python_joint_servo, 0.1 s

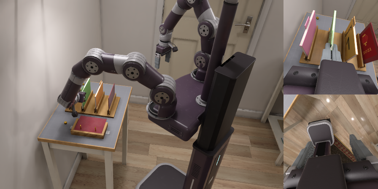R joints 6 7 21 122 0 30 -6, 350 -220 217, 0 0 -100, 0 -100 0, 94. L joints 32 52 26 76 -104 -63 30, 540 258 138, 47 -73 -50, -84 -54 0, 6. Torso joints 756. Base. Camera -404 932 1018, 49 -63 -61, -76 -65 5
right.servo_j([0.110, 0.126, 0.372, 2.128, 0.002, 0.515, -0.113])
right.gripper.move(0.094)
left.servo_j([0.553, 0.908, 0.449, 1.319, -1.812, -1.101, 0.522])
left.gripper.move(0.006)
torso.move(0.756)
base.move(0.000, 0.000, 0.000)

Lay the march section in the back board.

left.servo_j([0.582, 0.823, 0.446, 1.379, -1.842, -1.111, 0.543])
left.gripper.move(0.000)
